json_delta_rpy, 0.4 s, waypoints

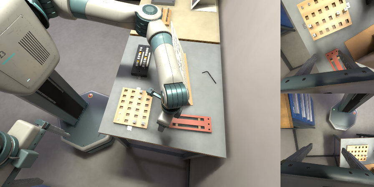R 393 -262 1074, 0 0 -100, 0 100 0, 128. L 679 31 877, -2 0 -100, 8 100 0, 94. Base. Camera 677 -181 1540, -21 40 -89, 93 37 -5

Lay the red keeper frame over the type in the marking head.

{"right": {"position": {"x": -0.1, "y": 0.4, "z": -0.1}}, "left": {"position": {"x": 109.6, "y": 45.0, "z": -29.1}, "rotation": {"roll": -0.2, "pitch": -0.8, "yaw": 18.1}}, "base": {"forward": 0.0, "left": -0.1, "turn_left": 0.0}}
